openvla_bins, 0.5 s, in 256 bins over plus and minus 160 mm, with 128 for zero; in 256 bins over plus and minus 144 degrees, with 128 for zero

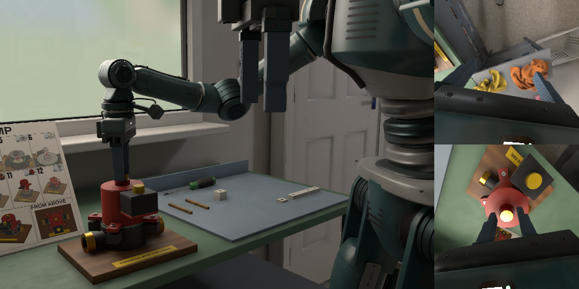R -205 60 921, 1 98 18, -1 18 -98, 39. L 47 -53 465, 0 99 17, 13 17 -98, 110. Base. Camera 393, 0 -99 -17

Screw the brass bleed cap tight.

128 114 126 128 128 128 108 128 128 128 128 128 128 255 128 128 128
